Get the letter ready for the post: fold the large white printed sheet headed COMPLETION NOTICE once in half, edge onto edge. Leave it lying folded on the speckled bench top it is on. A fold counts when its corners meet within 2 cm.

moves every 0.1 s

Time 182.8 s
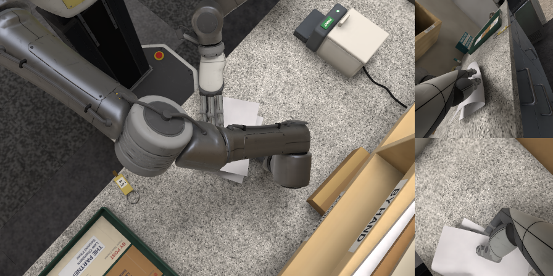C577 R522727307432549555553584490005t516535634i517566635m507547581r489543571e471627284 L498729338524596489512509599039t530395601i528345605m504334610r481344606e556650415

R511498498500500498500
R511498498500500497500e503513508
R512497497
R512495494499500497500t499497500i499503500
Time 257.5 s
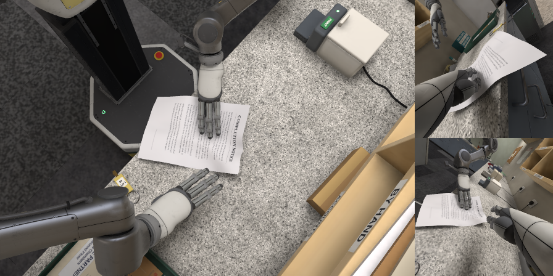C577 R474699260500600500577500564040t530604601i529655604m504666610r481656605e381605244 L496739337519597488512510599039t531395600i529345604m504334610r481344606e554656416

Rt497489511i497494507m500489510r500497503 Lt498507508
Rt490457530i492481519m499446526r501473519 Lt499505506
Rt484420534i490467525m500400505r505418518
Rt483410520i491468520m502402461r508396477
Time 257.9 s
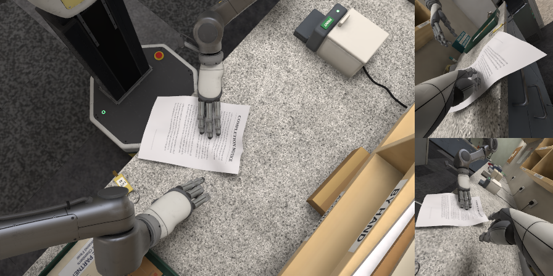C577 R474699260500600500577500564042t517545636i519628628m504579628r484592628e381605244 L496739337519597488512510599038t531394600i529345604m504334610r481344606e554656416

Rt488429502i495477511m503445450r506427446 Lt498506507
Rt494460495r503474455 Lt498507508
Rm501497492r501497483
Rm500499494r500500494
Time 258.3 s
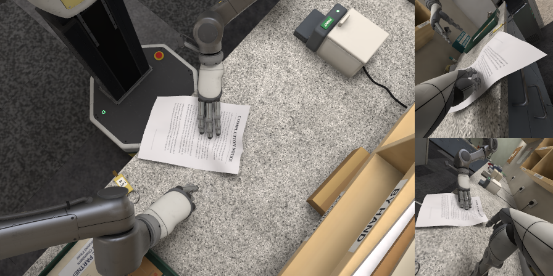C577 R474699260500600500577500564073t509490633i516612634m507547585r489543575e381605244 L496739337519597488512510599038t531394600i529345604m504334610r481344606e554656416

R498499503501501500500t500501500i500493501m500500495r500500496
R492499508504506497500t501506501i500490502 Lt498508508
R485499512507511494500t501509501i500489501
R480499515509513493500t502510500i500490500
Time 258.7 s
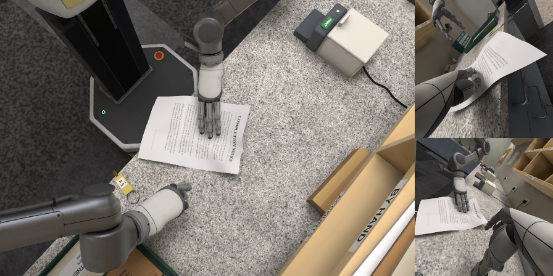C577 R470699263506600507583491555059t510498634i516600636m506547580r489543572e375605245 L496739337519597488512510599039t531395600i529345604m504334610r481344606e554656416

R480499516509513493500t502510500i500490500 Lt498508509
R480500517509514493500t502509500i500490500 Lt498507508
R480501518509514493500t502509500i500490500
R480501519510513493500t502510500i500490500
